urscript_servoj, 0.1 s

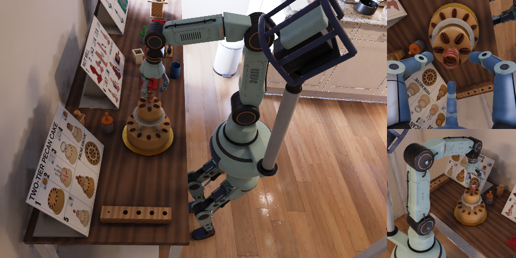R joints 14 -5 104 0 71 -128, 366 -96 308, 3 -4 -100, -40 92 -4, 66, tips 0 -42 147, 35 20 147, -35 20 147. Torso joints 268. Base. Camera 545 846 1181, -26 -61 -75, -96 24 14
servoj([0.2524, -0.0944, 1.8239, 0.0083, 1.2360, -2.2314])
rq_move(137)
set_thumb([0.000, -0.042, 0.147])
set_index([0.035, 0.020, 0.147])
set_middle([-0.035, 0.020, 0.147])
set_torso([0.268])
set_base([0.000, 0.000, 0.0000])

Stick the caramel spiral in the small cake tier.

servoj([0.2580, -0.1590, 1.7703, 0.0091, 1.3564, -2.2363])
rq_move(120)
set_thumb([0.000, -0.045, 0.147])
set_index([0.040, 0.023, 0.147])
set_middle([-0.040, 0.023, 0.146])
